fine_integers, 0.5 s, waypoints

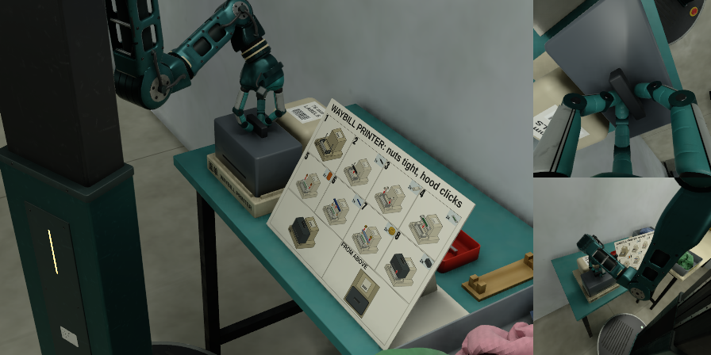R 352 -79 156, -1 2 -100, -10 99 2, 14, tips 0 -9 149, 24 14 151, -8 4 151. Base. Camera -842 -956 994, 68 49 -55, 59 -81 0
35225,-7882,15592,1546,-31264,-322,1357,0,-930,14895,2351,1358,15149,-762,440,15144,0,0,0

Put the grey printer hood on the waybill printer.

35086,-7840,18412,1539,-31251,-321,4696,0,-3112,15261,3446,1959,15223,-2666,1593,15211,-3,2,-1
